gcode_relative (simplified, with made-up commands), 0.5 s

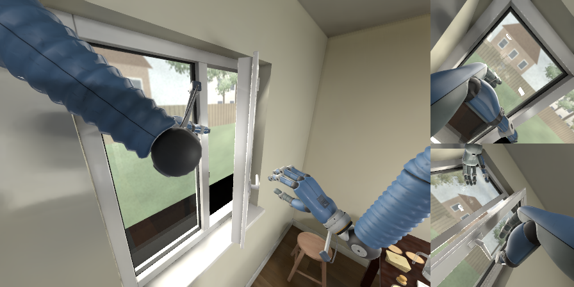R 735 -207 1453, 81 53 -24, 5 34 94, 48, tips 26 37 198, 37 112 200, 7 112 200, -22 112 194. L 627 197 1738, 97 -14 -18, -15 -99 -5, 154, tips 26 17 196, 37 -167 199, 7 -168 200, -22 -169 194. Camera 113 8 1841, 95 12 -29, 12 -99 0

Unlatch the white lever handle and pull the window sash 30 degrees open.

T1 G91 G1 X-0.2 Y-0.3 Z0.1 A0.0 B0.0 C0.0 S48.4
T2 G91 G1 X1.0 Y0.3 Z-0.3
